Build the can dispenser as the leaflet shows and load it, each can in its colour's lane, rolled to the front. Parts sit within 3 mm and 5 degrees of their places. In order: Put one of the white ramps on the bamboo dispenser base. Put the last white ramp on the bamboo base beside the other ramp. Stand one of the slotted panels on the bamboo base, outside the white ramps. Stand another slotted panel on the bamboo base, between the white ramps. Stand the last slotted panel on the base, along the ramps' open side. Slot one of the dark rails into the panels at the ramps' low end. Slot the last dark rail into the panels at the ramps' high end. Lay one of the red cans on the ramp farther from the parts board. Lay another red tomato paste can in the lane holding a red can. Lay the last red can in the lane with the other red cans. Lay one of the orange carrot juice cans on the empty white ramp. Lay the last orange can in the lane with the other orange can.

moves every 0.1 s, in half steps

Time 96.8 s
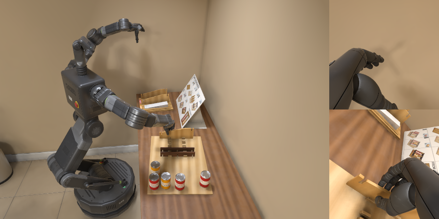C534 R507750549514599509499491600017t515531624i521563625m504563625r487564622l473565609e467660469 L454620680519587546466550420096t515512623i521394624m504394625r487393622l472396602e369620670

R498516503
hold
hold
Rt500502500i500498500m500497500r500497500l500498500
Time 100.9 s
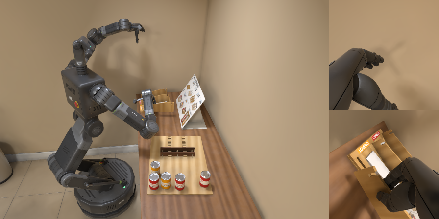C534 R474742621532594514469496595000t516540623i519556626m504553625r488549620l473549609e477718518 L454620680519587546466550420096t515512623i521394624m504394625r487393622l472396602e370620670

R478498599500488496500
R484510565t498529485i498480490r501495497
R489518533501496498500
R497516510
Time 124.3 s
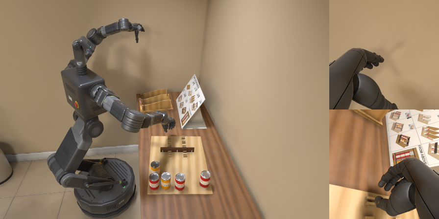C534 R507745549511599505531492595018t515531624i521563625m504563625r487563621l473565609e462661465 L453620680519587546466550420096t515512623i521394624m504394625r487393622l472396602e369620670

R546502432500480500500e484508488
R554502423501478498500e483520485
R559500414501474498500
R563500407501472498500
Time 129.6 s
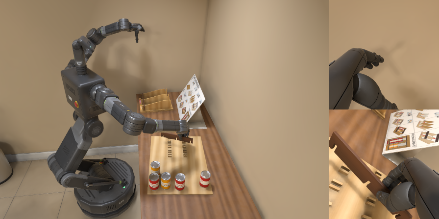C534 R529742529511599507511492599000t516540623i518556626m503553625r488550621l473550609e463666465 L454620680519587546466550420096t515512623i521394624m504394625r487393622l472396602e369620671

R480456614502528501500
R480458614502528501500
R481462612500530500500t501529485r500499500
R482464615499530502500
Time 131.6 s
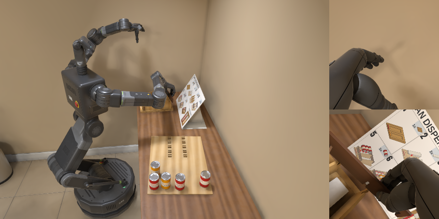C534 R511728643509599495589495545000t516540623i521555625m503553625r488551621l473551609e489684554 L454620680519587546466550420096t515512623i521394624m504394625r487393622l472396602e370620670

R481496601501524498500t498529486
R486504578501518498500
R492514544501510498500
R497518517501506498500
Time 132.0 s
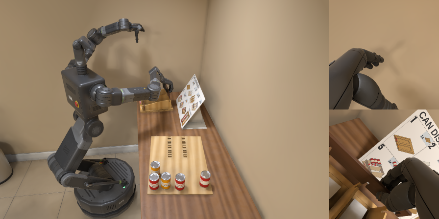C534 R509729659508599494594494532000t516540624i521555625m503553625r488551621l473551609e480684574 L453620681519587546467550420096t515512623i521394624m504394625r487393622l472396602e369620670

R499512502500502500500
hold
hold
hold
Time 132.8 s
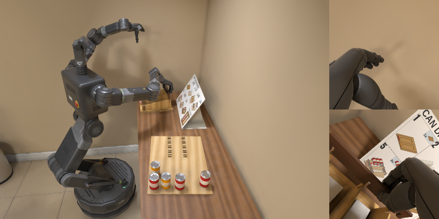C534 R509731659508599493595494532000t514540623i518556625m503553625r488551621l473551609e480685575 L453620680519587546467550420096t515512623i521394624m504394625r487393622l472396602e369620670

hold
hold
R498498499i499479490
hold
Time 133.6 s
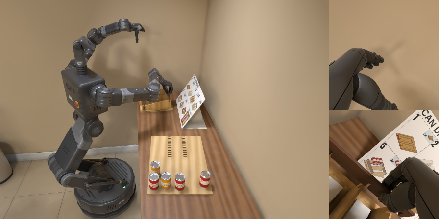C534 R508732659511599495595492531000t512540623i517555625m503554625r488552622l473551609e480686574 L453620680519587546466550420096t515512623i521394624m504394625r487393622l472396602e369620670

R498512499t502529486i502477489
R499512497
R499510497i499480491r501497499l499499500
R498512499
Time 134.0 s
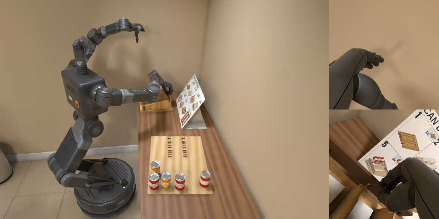C534 R508735659511599495594491531000t513539623i519555625m503553625r487552621l472551609e480687573 L454620680519587546466550420096t515512623i521394624m504394625r487393622l472396602e369620670

R498512499
R498512499i501478489m502492496
R498510499
R498506499
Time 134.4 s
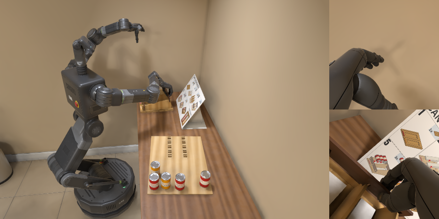C534 R509738659511599495595491531000t513539624i521555625m505553625r488552622l472550609e479689573 L454620680519587546466550420096t515512623i521394624m504394625r487393622l472396602e369620670

Rt502530485i499481491m500493497l501499500
hold
hold
Rt503529486i502477489
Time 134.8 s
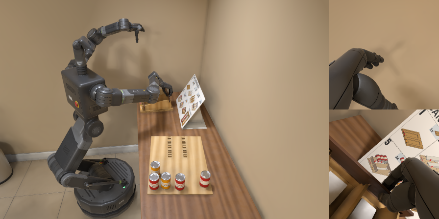C534 R508738659511599495594491532000t512539623i516555625m504554625r488552622l472550609e479689574 L453620680519587546467550420096t515512623i521394624m504394625r487393622l472396602e369620670

hold
R500498500501500503500
R498498503500502507500i499481491
R498500503t501530485i498482492
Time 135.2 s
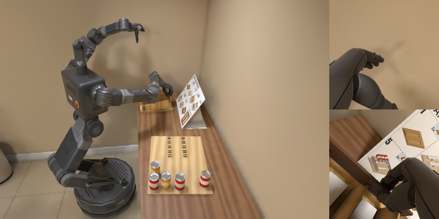C534 R508738660508600495595494531000t514539624i518555625m504553625r488551621l472550609e479689574 L454620680519587546466550420096t515512623i521394624m504394625r487393622l472396602e369620670

R499502502501500503500i499481491
R499506497i502477489
R499506497i501478490
R499506497i499481491
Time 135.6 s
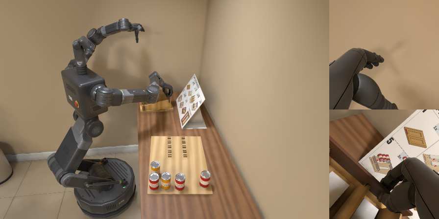C534 R508739660508600496595494531000t514539624i520555626m504553625r488551622l472550609e479689574 L453620680519587546467550420096t515512623i521394624m504394625r487393622l472396602e369620670

R498510499
R499510497i501479490
Rt504529486i503477489
hold
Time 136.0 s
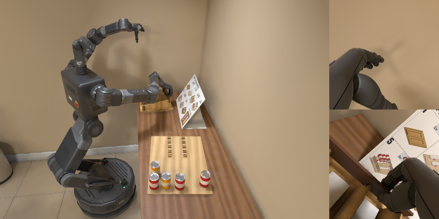C534 R508739660508600496595493531000t514539624i520555625m504553625r488551622l472550609e478689574 L453620680519587546467550420096t515512623i521394624m504394625r487393622l472396602e370620670

Ri500480490
Ri499481491m500494497
R498508496e503496499
R496504495500500500500i497484493r500498499
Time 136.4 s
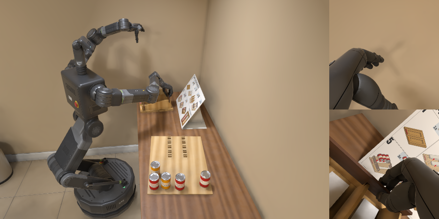C534 R508739660508600496595493531000t516539624i524555626m504553625r488551621l472550609e478689574 L453620680519587546466550420096t515512623i521394624m504394625r487393622l472396602e370620670

R497500493
R497504493
R498506496500500500500
R497510498t500528486i497482492l502499499
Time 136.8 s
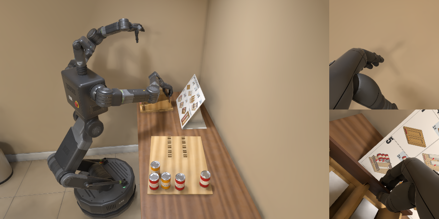C534 R508739659509600496595493531000t516540623i523555626m504554625r487552622l472550609e479689574 L453620680519587546466550420096t515512623i521394624m504394625r487393622l472396602e370620670

R497512498
R498516496
R498520496
Ri498481491l501498499
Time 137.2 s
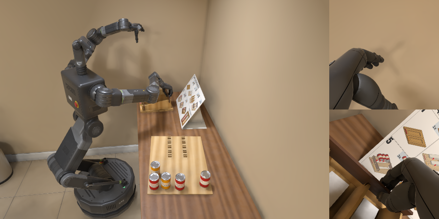C534 R508740660509600497595492531000t515540623i522555626m504554625r487552622l473550609e479689574 L453620680519587546467550420096t515512623i521394624m504394625r487393622l472396602e370620670

hold
Rt501527487i499478490m501493497
Ri503476488
Ri501477488r500497498
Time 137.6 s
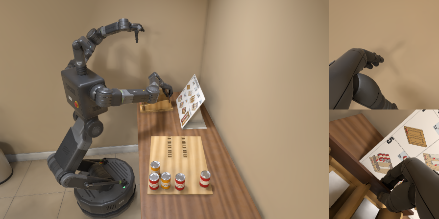C534 R508740660509600496595493531000t515540623i522555625m505554625r487552621l474550609e479689574 L453620680519587546467550420096t515512623i521394624m504394625r487393622l472396602e370620670

Ri498480491
R498512496
R495508492498500503500i497482492r501498499l499499500
R495506492
R497508493i499479490
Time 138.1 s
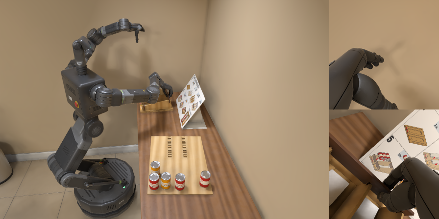C534 R508740659508600496595494531000t514540623i516555625m505554626r487552621l472550609e479689573 L454620680519587546466550420096t515512623i521394624m504394625r487393622l472396602e370620670

R496512495i503475488m500492496l501498499
R496514495
R495518497i500478489
R495522497i499479490
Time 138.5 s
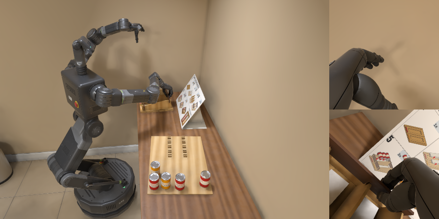C534 R508740659508600496595493531000t515540623i521555626m504554626r487552621l473550609e479689573 L453620680519587546467550420096t515512623i521394624m504394625r487393622l472396602e370620670

R495524497
hold
R495522497t504531484i499481491m500491495r501497499l500499500
hold
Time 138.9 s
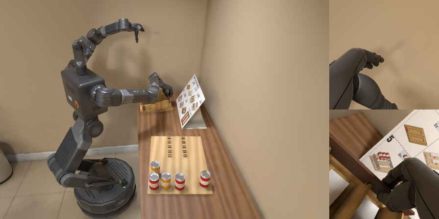C534 R508741659508600496595493531000t515540623i517555625m504554625r487552621l472550609e479690573 L453620680519587546467550420096t515512623i521394624m504394625r487393622l472396602e370620670

hold
hold
R496498495
R496478495
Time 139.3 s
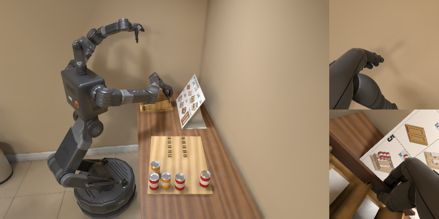C534 R508741659508600495595494531000t515540623i516555625m503554625r488552621l472550609e479690573 L453620680519587546467550420096t515512623i521394624m504394625r487393622l472396602e370620670

R498450499
R499430502
R497448501503500499500
R498480499
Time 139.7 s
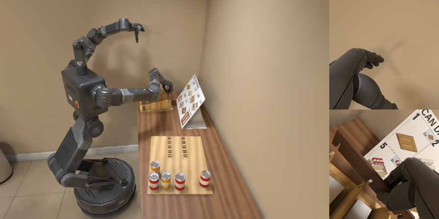C534 R508731659508600496595494531000t516541623i516557625m503553625r488550620l473549609e480686573 L453620680519587546467550420096t515512623i521394624m504394625r487393622l472396602e369620670

Rt502529485i503478490l500501500
hold
R500498500
Rt499529485i497479491
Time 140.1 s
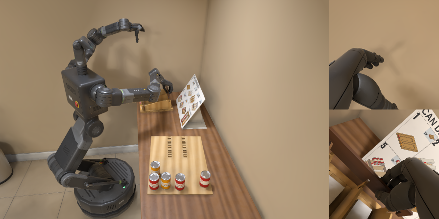C534 R508732659507600496595494531000t519541623i524556626m503553625r488551621l473550609e480686573 L454620680519587546466550420096t515512623i521394624m504394625r487393622l472396602e369620670

hold
R498500496499498497500
R499504495499496495500t497530484l501499500
R500510493497494493500
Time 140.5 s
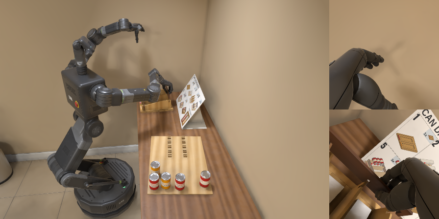C534 R508732659510599496594492533000t519541623i524556626m503553625r488551621l473550609e481686573 L453620680519587546466550420096t515512623i521394624m504394625r487393622l472396602e369620670

R500510493497494493500
R497510493497496493500
R498510496t496530484i495479490l502499499
R499510497e499498502
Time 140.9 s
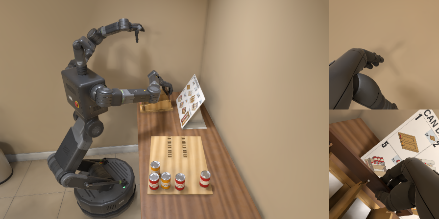C534 R508735658513599494593490535000t519541623i524556626m503553625r488551621l474550609e481687572 L453620680519587546467550420096t515512623i521394624m504394625r487393622l472396602e369620670

R498510499
R499510497i495478490l501500500
R498512499
R498512499
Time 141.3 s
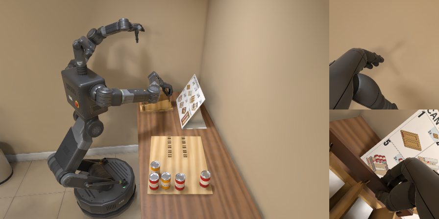C534 R509737658513599494593490535000t518541623i523556626m503553625r488551621l475550609e481688572 L454620680519587546466550420096t515512623i521394624m504394625r487393622l472396602e369620670

R498512499t495529484r500497499
R498510499
hold
hold
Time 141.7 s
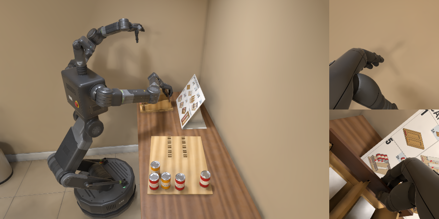C534 R508739658513599494593490535000t518541623i523556626m503553625r487551621l475550609e480689572 L453620680519587546467550420096t515512623i521394624m504394625r487393622l472396602e369620670

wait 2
R499500497503498499500
R499502497t495529484i497477489r501496498
R499504497
R498504499
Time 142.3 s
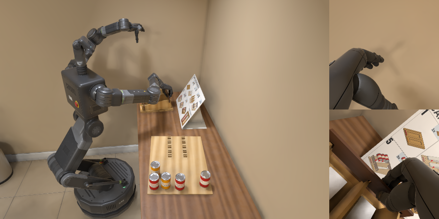C534 R508740658513599496593489536000t517541623i520556626m503553625r488551621l475550609e480689571 L453620680519587546466550420096t515512623i521394624m504394625r487393622l472396602e369620670

R498506499i500478490m502491496r501497499l499500500
R498506499
R498508499
Rt497529485i502479490m500492496l499500500
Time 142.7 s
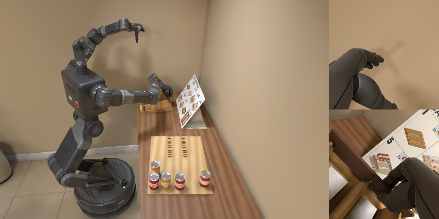C534 R508741658514599496593489536000t515541623i518556626m505554625r488551621l474551609e480690571 L453620680519587546467550420096t515512623i521394624m504394625r487393622l472396602e369620670

R499508497
hold
hold
R498504499499500502500
R499502502
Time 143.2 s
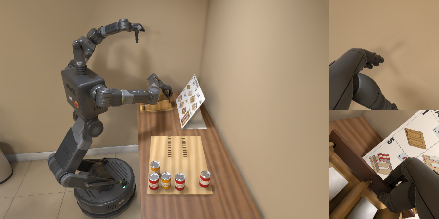C534 R508741658514599496593489536000t514541623i516556625m504554625r488551621l473551609e480690572 L453620680519587546467550420096t515512623i521394624m504394625r487393622l472396602e370620670

R499504502
R498506499
R499510497
R499512497
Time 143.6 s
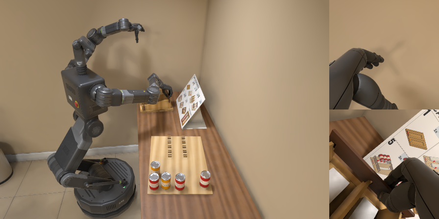C534 R508741659513599496593489536000t514541623i516556625m504554625r488551621l473551609e480690572 L453620680519587546466550420096t515512623i521394624m504394625r487393622l472396602e370620670

R499516497
R499520495
R499520495
hold
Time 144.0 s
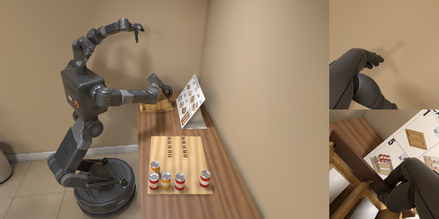C534 R508741659514599496593488536000t514541623i516556625m504554625r488551621l473551609e479690572 L453620680519587546467550420096t515512623i521394624m504394625r487393622l472396602e370620670

hold
R498516496498498503500
R497514498500498504500
R497516498501498503500
R497518498t500528486i503478490m501491495r500496498
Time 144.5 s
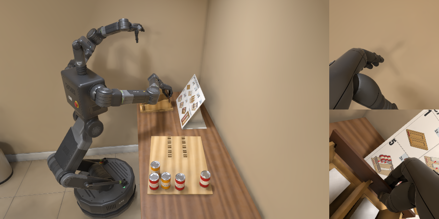C534 R508741659513599497592489537000t514541623i516556625m504554625r488551621l473551609e480690572 L453620680519587546466550420096t515512623i521394624m504394625r487393622l472396602e370620670

R498522496
R498524496
R497528498
R497530498t505530485i499479491
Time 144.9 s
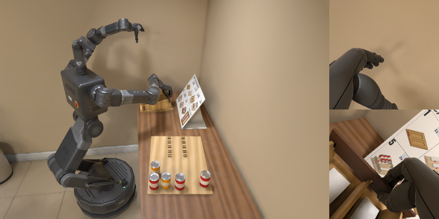C534 R508741659514599497592488537000t514541623i521556626m505554625r488551621l473551609e480691572 L453620680519587546467550420096t515512623i521394624m504394625r487393622l472396602e370620670

R497530498
hold
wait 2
R497516501498500503500
R497512505
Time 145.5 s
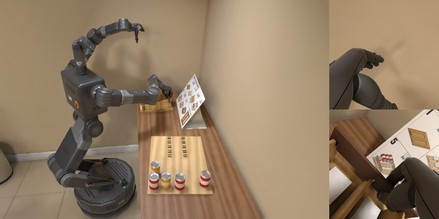C534 R508743659513599497592489537000t516541623i516556626m505554625r488551621l473551609e479691572 L453620680519587546467550420096t515512623i521394624m504394625r487393622l472396602e370620670

R495514504
R496518502
R496520500499498502500
R496524500
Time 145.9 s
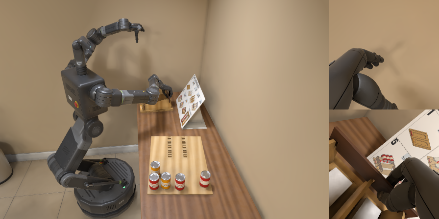C534 R508743660513599497592489538000t516541623i516556626m505554625r487551621l473551609e479691573 L453620680519587546467550420096t515512623i521394624m504394625r487393622l472396602e370620670

R496528500
R496532500
hold
hold
